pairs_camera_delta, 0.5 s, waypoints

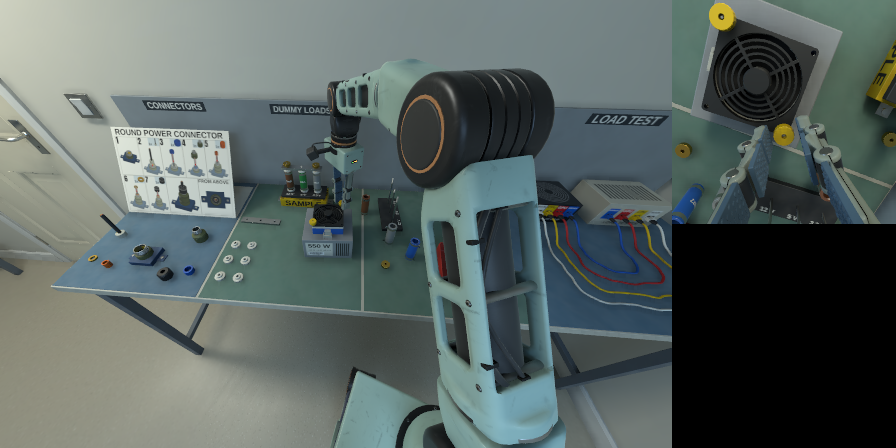R 18 -75 683, -1 69 72, -55 -61 58, 29. Camera 590, 0 -69 -72

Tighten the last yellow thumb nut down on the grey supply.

position x=+1 y=+0 z=+1 rotation rx=+0.2 ry=-40.3 rz=-41.3
